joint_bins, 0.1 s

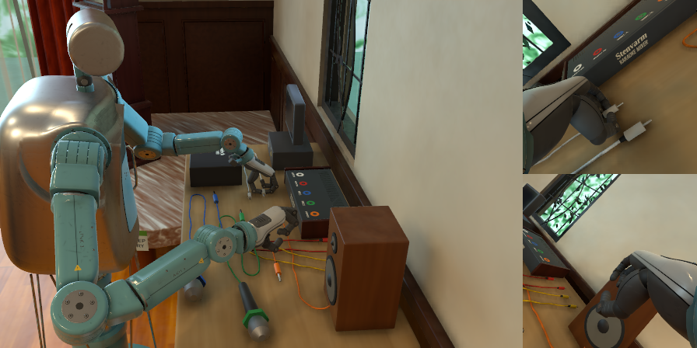R joints -1 58 -1 126 42 -21 16, 502 -273 194, 61 29 -74, 67 31 67, 15, tips 17 26 106, 17 68 107, 6 43 74. L joints 30 31 -22 87 36 -60 13, 563 269 -6, -2 -14 -99, -99 11 0, 0, tips 18 -36 105, 19 -57 106, 6 -43 71. Torso joints 302. Base. Camera 232 -1222 862, 19 87 -46, 98 -21 1

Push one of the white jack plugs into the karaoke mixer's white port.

128 128 128 128 128 128 128 39 128 128 128 128 128 128 128 128 128 129 129 128 130 128 125 129 0 129 124 126 129 131 126 128 128 128 128 128 128 128
